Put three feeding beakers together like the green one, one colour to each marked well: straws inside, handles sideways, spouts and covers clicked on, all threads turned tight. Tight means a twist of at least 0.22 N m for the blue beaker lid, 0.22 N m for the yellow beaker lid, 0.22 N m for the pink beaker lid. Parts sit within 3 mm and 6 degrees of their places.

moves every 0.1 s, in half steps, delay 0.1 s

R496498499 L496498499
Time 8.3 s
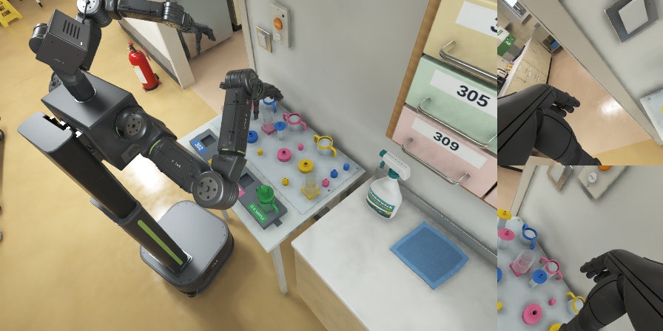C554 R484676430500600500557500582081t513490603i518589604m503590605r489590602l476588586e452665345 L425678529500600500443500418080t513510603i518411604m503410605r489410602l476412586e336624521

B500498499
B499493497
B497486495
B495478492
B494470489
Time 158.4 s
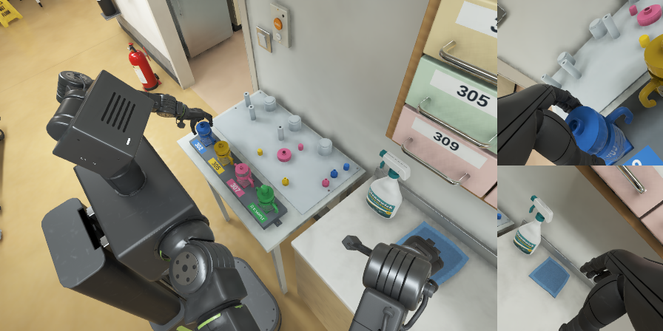C554 R549657294500600500579500561081t513490603i518589604m503590605r489590602l476588586e494646223 L414730463498600498423498436063t513498605i520423606m506423605r492467555l482467550e340640430

L503494505504382499500
L502496502504394499500
L500496502502420498500
L498498500502452500500
hold
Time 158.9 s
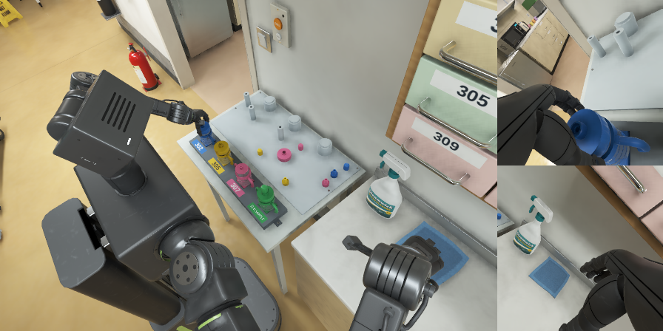C554 R550658294500600500579500561081t513490603i518589604m503590605r489590602l476588586e494646223 L415729463501600500481500402063t513498605i520423606m506423605r492467556l482467550e345644434

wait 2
L498500498
Li500499500
Lt500496500i500504500m500505500
hold
Lt500496500m500505500
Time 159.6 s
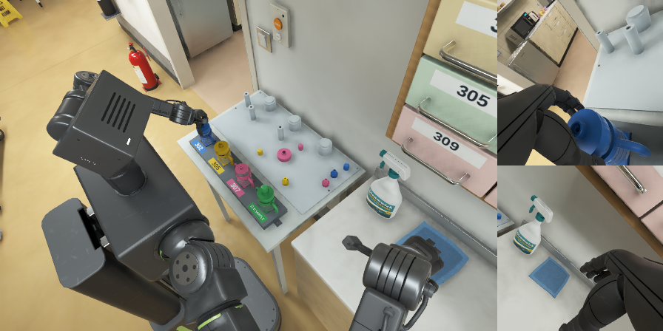C554 R549658294500600500579500561081t513490603i518589604m503590605r489590602l476588586e494646223 L414729463500600500488500401062t513498605i520423606m506423606r492467556l482467550e347645435

L498500500500502500500t500496500i500504500m500505500
L498500500500512500500t500501500i500504500m500505500
L498500500500528500500m500500499
L498502500500560500500t500499500i500499500m500501500
L498502498500596500500t500488500i499502500m500504499r500500499l500500499
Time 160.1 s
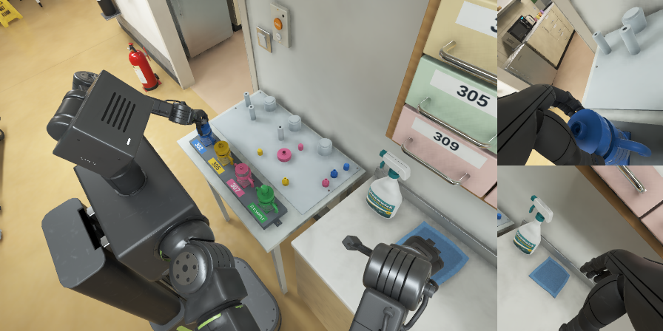C554 R549658294500600500579500561081t513490603i518589604m503590605r489590602l476588586e494646223 L414729463500600500482500402054t513497605i520429606m506429605r492467556l482467550e346645435

Re500500502 L496500497500612500500t500480499i499508500m500509499r500500497l500500498e459478467
L496498497500608498500t501475497i499511499m500512498l501500498
L496498499500594498500t500477497i499511499l501500498
L498498500500584498500i499513499m500513498r500500498l501500498
L498498500500574498500r500500498
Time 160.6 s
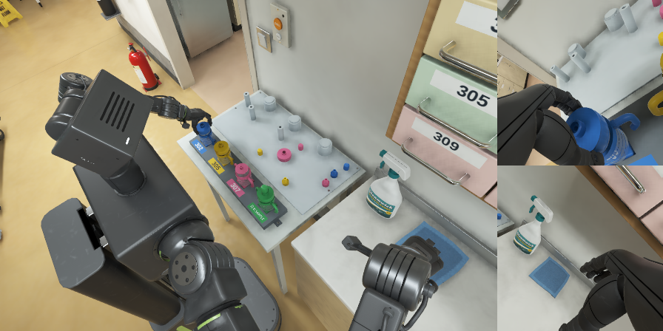C554 R549657294500600500579500561081t513490603i518589604m503590605r489590602l476588586e494646223 L414730463499600499425499434051t514493605i520429606m505429605r492467553l483467548e340641430

L500498502500566498500r500500498l500500498
L500498502500560498500
L500498502500558498500m500513497r500500498l500500498
L500498500500560498500
L500498500500580498500
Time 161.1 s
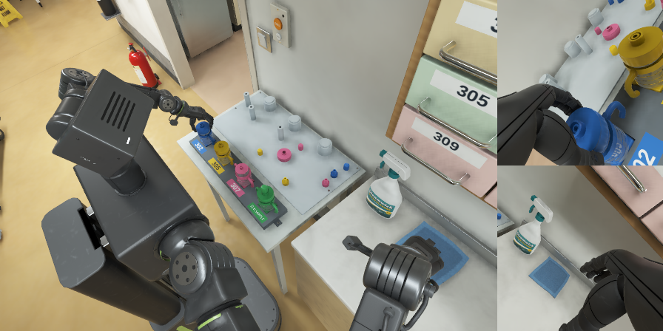C554 R549658294500600500579500561081t513490603i518589604m503590605r489590602l476588586e494646223 L414730463499600500403499476051t514493605i520429606m505430605r492467550l482467545e342639432

L500498500500608498500i499512499r500499498l500499499
L500498498498632498500
L500498498498644498500
L500498500498648498500
L500498500500650500500r499499499l500499499
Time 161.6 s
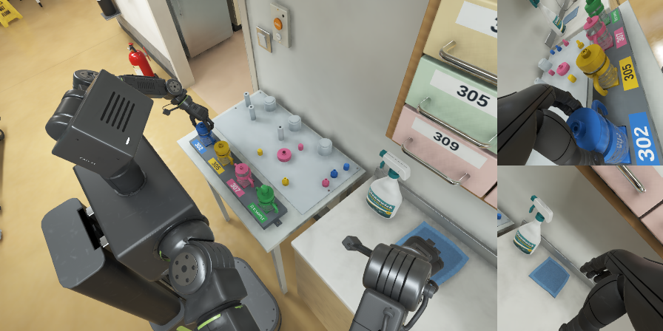C554 R549658294500600500579500561081t513490603i518589604m503590605r489590602l476588586e494646223 L414730463500600500412500547051t514493605i520429606m505430605r492466548l482466544e349645437

L500498500500630500500
L498498500500600502500e570520530
L496498499500562502500
hold
Lt499477497r500499500
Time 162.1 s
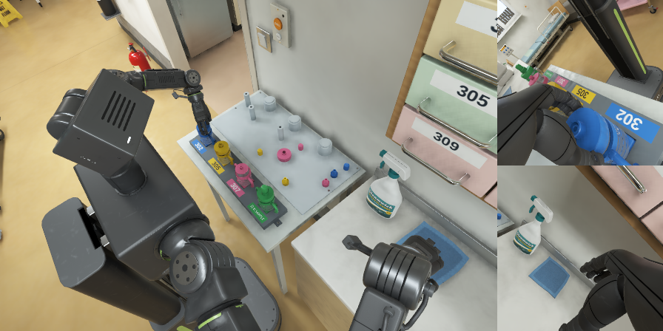C554 R550658294500600500579500561081t513490603i518589604m503590605r489590602l476588586e494646223 L415730463501600499474501597051t514493605i520430606m505430605r491465547l482465543e363651444

hold
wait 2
Lt500485499i499508500m500508499
Lt500497500i500502500m500502500
Lt500501500i500499500m500499500
L498498500502496500500t500501500i500499500m500499500
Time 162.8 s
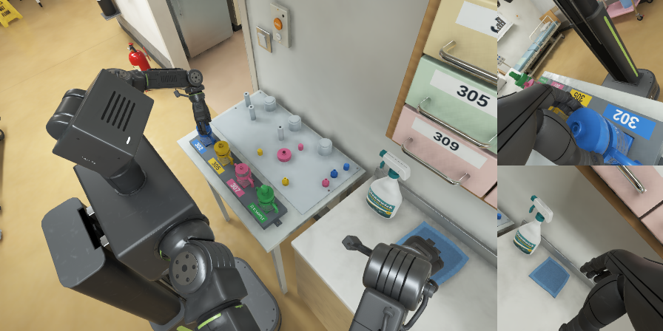C554 R549658294500600500579500561081t513490603i518589604m503590605r489590602l476588586e494646223 L414730463500600499479501598053t513494605i520429606m505429605r492464547l482465543e364651444

L498498500502468500500t500501500i500498500m500498500
L498498498500434500500t500502500i500497500m500498500
L498498498500400500500t500504500i500496500m500496500
L498498498500378500500t500503500m500497500
L498498500500364500500t500501500
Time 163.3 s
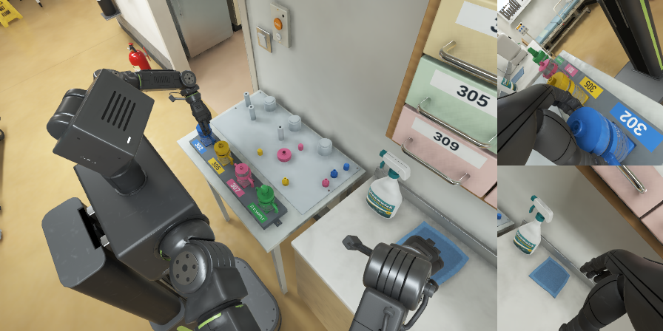C554 R549658294500600500579500561081t513490603i518589604m503590605r489590602l476588586e494646223 L415730463500600500446500584060t513498605i520425606m505425605r492464547l482465543e359650442

L498498500500360498500m500498500r500500501l500500502
L498498500500362498500r500502505l500501503
L496498497500368498500m500499500r500500504l501502505
L498496498500388498500r500501503l500501503
L501494496501410496500r500500502l500500503e475476482
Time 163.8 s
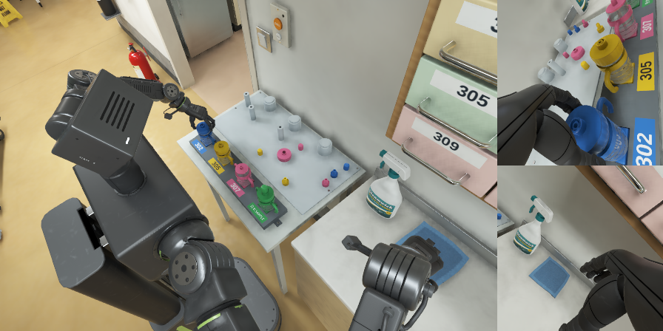C554 R549657294500600500579500561081t513490603i518589604m503590605r489590602l476588586e494646223 L414730464498600500400498505062t513498605i520424606m505423605r492465551l482467547e345642434

L503494496501428496500l500500501
L503496496501438496500r500500502l500500501
L501498496499440496500l500500501
L500498498500432498500r500500502
L500498500500420498500
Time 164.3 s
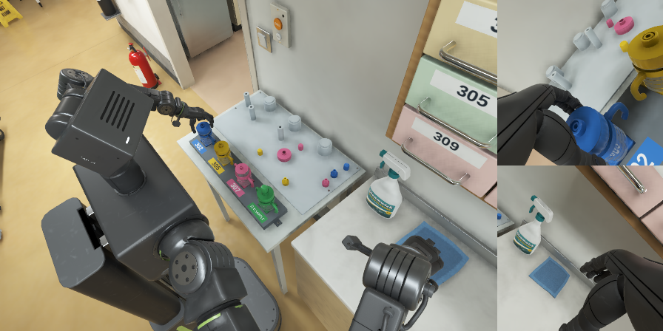C554 R549658294500600500579500561081t513490603i518589604m503590605r489590602l476588586e494646223 L414730463499600499410499456062t513498605i520423606m505423605r492466554l482467549e341638431

L502496502502408498500l501500501
L503496505505392497500r500500501
L504496503504380499500
L502496502504392499500l500501500
L500496502502416498500
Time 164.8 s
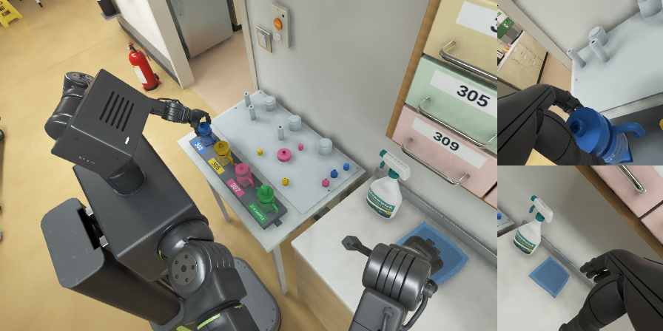C554 R549657294500600500579500561081t513490603i518589604m503590605r489590602l476588586e494646223 L414730463500600499459499409062t513498605i520423606m505423605r492466555l482467550e342642432

L498498500502450500500
hold
hold
hold
hold
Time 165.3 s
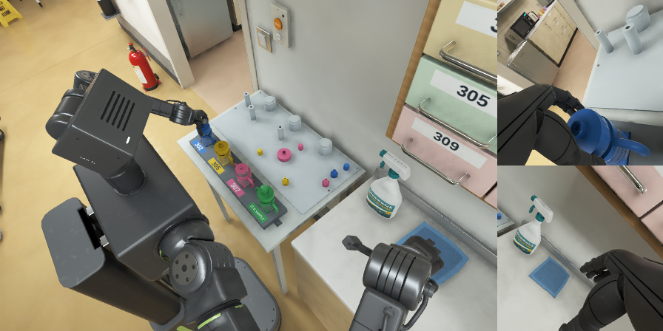C554 R549658294500600500579500561081t513490603i518589604m503590605r489590602l476588586e494646223 L414729463500600500487500401062t513498605i520423606m505423605r492466555l482468550e347645436

hold
Lt500496500i500503500m500505500
hold
Li500503500m500505500
L498498500500504500500t499496500i500503500m500505500
L498500500500518500500t499501500i500504500m500505500
L498500500500538500500m499500500
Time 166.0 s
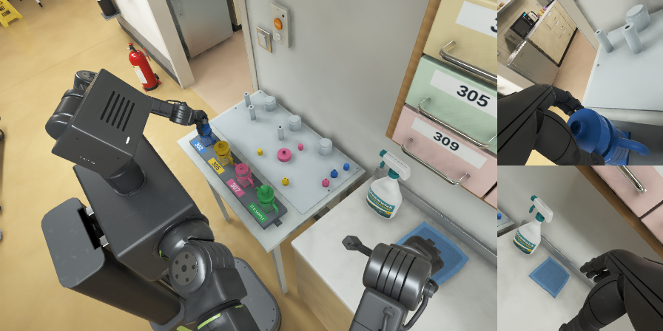C554 R549658294500600500579500561081t513490603i518589604m503590605r489590602l476588586e494646223 L414729463500600500487500401055t513495605i520427606m505428605r492466555l482468550e347645436

L498502500500576500500t500501500i500504500m500499500
L498502498500606500500t500501500i500504500e457478464
L496500497500612498500t500492500i499502499m500505499
L496498497500602498500t500483499i499506499m500509498r500500497l501499498
L496496499500588498500t501476498i499510499m500512498
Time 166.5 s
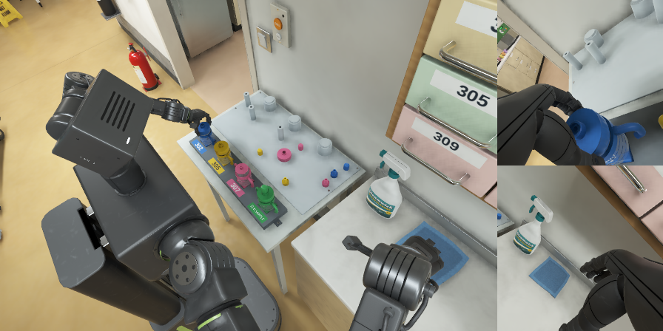C554 R549658294500600500579500561081t513490603i518589604m503590605r489590602l476588586e494646223 L415730463499600499440499420054t513497605i520430606m505429605r492466555l482468550e341642431

L498496500500580498500i499512499
L500496502500570498500t501477497i499514499m500513498r500500498l500500498
L499498504503562496500t500478497i499515499r500500498
L499498504503558496500r500500498l500500498
L500498502500556498500t500477497r500500498l500500498
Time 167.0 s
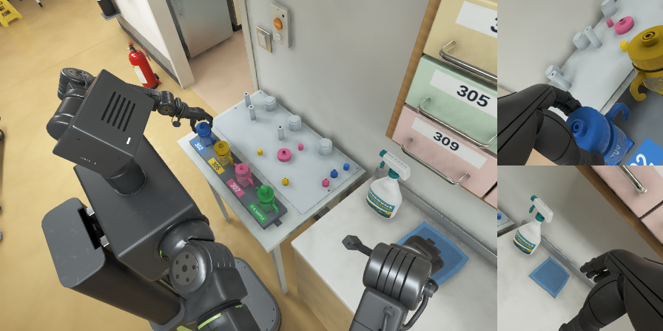C554 R549658294500600500579500561081t513490603i518589604m503590605r489590602l476588586e494646223 L414730463499600499407499463050t513494605i520430605m505431605r492466552l482467547e342638431

L500496498500560498500
L500498498500584500500i499513498r500500498l500499498
L501498496500612498500
L500496498498634498500
L500496498498646498500r500499498l500499499
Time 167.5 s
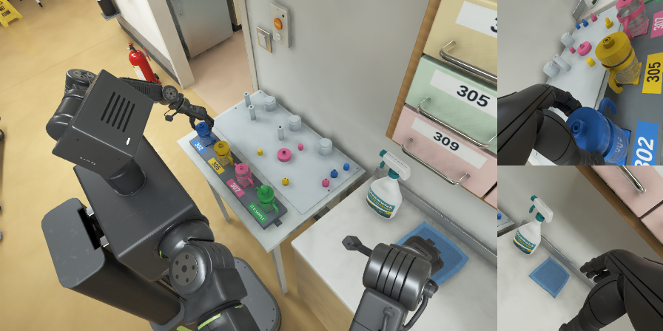C554 R549657294500600500579500561081t513490603i518589604m503590605r489590602l476588586e494646223 L414730463499600500401499513050t513494605i520430605m505432605r492466549l482466544e345642434

L500496500498650498500
L500498500500646500500
L498498498500622500500e579534536
L498498498502592502500t499476497r499499499
L496498497502556502500e540500517
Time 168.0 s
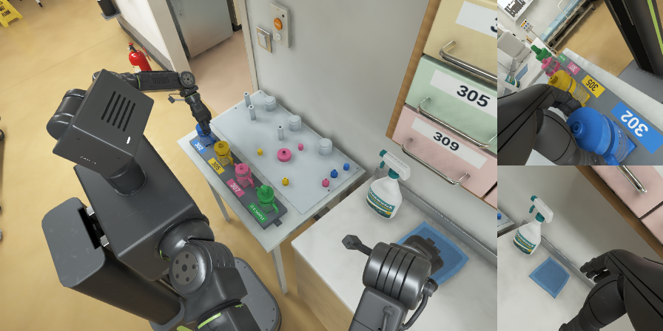C554 R549658294500600500579500561081t513490603i518589604m503590605r489590602l476588586e494646223 L415730463501600500457501590050t513494605i520431605m505432605r492465547l482465543e359651442

hold
L498498500
hold
hold
hold
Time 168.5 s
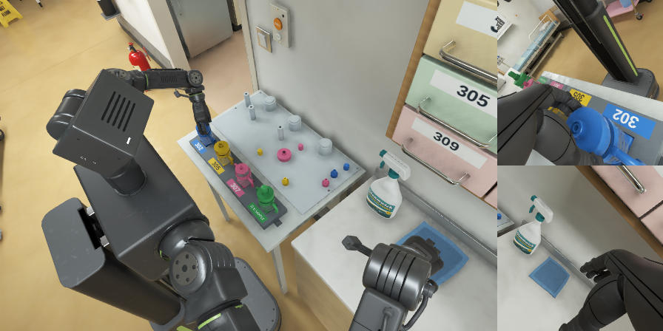C554 R549657294500600500579500561081t513490603i518589604m503590605r489590602l476588586e494647223 L414730463500600500480500598050t512494605i520431605m505432605r491464547l482465543e364651444

Lt500487500i500507500m500507499
Lt500499500i500501500m500501500
Lt500501500i500499500m500499500
L498498500500494500500t500501500i500498500m500498500
L498498500500468500500t500501500i500498500m500498500
L498498500500434500500t500502500i500497500m500497500
L498498498500400500500t500504500i500494500m500493500r500501502l500500501
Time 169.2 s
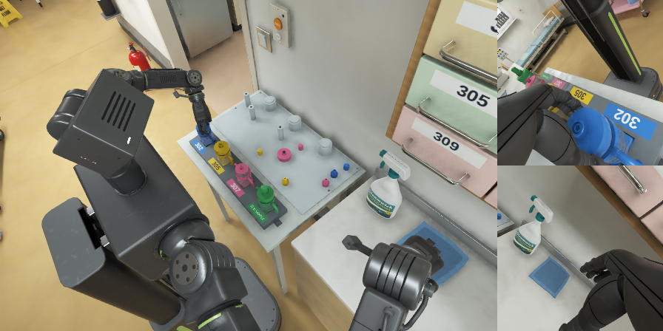C554 R549658294500600500579500561081t513490603i518589604m503590605r489590602l476588586e494646223 L415730463500600500471500596056t512497605i520428605m505429605r491464547l482465543e364651444

L496498497500378500500t500502500i500495500r500502505l501502504
L496498499500364498500t501500500r500501504l500501503
L498496500500360498500m500499500l501501504
L498496500500362498500t500499500r500500502l500501503
L498498498500368498500l501501503
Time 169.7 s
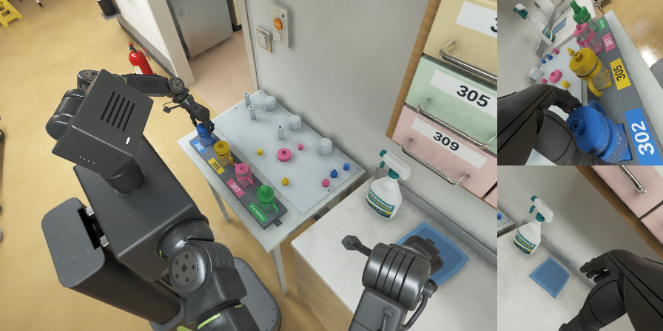C554 R549657294500600500579500561081t513490603i518589604m503590605r489590602l476588586e494646223 L414730464499600500408499540063t513499605i520423605m505423605r491466551l482466547e349646437

L498498498500388498500
L500496498501410496500r500500502
L502494498501430496500l500500501
L503496496501440496500
L503496494501442496500r500500502
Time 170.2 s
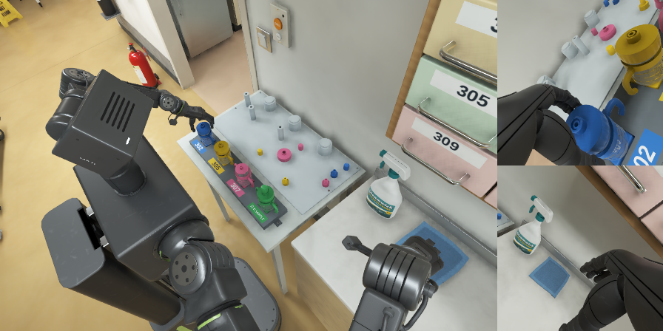C554 R549658294500600500579500561081t513490603i518589604m503590605r489590602l476588586e494646223 L414730464498600500404498472063t512499605i520423605m505423605r491466554l482467550e342639432

L503498496500434498500
L502498498500422498500
L502496502502410498500
L501496504505392497500
L501496504505380497500
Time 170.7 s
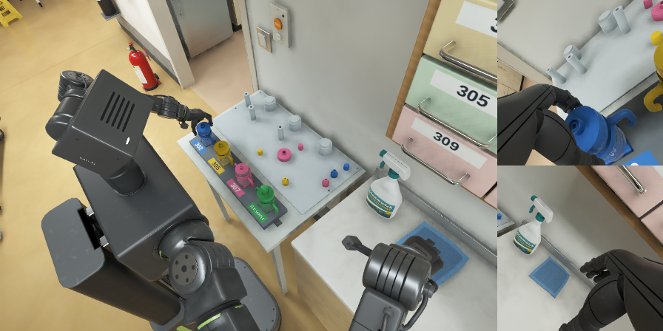C554 R549657294500600500579500561081t513490603i518589604m503590605r489590602l476588586e494646223 L414730463499600498430498428063t512499605i520423605m505423605r491466556l482467550e340640430

L501496504504390499500
L500496502502414498500
L498496500502448500500
L498498498500474500500
hold
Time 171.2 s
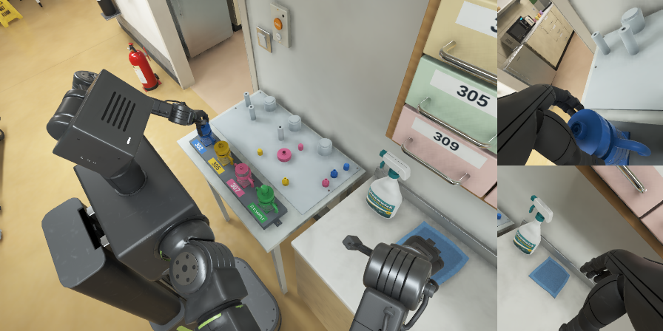C554 R550658294500600500579500561081t513490603i518589604m503590605r489590602l476588586e494646223 L414730463500600500485500401063t512499605i520423605m505423605r491466556l482467550e346645435

hold
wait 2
Lt500496500i500505500m500505500
hold
Li500505500m500505500
L498500500500504500500t500496500i500505500m500505500
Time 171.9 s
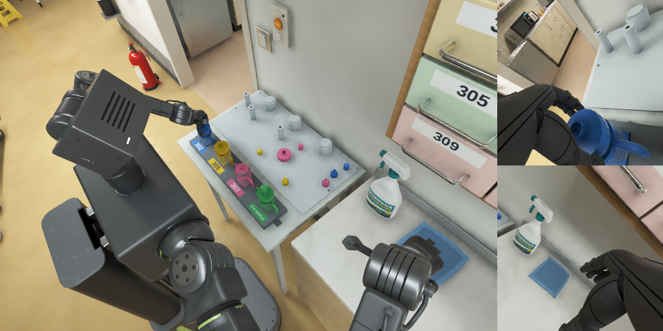C554 R549658294500600500579500561081t513490603i518589604m503590605r489590602l476588586e494646223 L415730463500600500487500401057t512496605i520426605m505426605r491466556l482467550e347645436

L498500500500518500500t500501500i500505500m500505500
L498502500500538500500i500501500m500502500
L498502498500570500500t501487500i499505500m500505499r500500499l500500499
L498502498500598500500t501473497i499510499m500509498r500500497l501500498
L496500497500614500500t502464493i499516498m500515496
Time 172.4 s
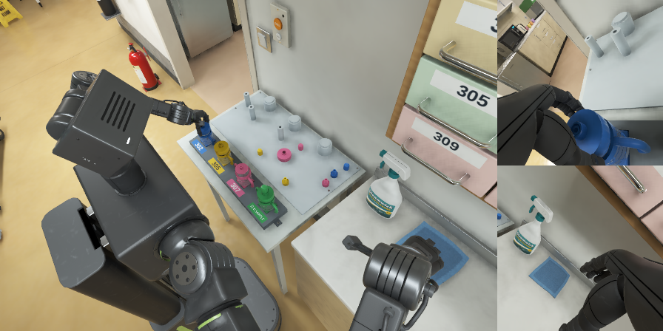C554 R549658294500600500579500561081t513490603i518589604m503590605r489590602l476588586e494646223 L415730463500600500470500405053t513496605i520430605m505430605r491466556l482467550e345644434

L496500497500618500500l501500498
L496498499500602498500t502466492i498518497m500518495r500500498l501500498
L498498502501580496500r500500498
L498498502501562496500i498519497r500500498l500500498
L500498502502554498500
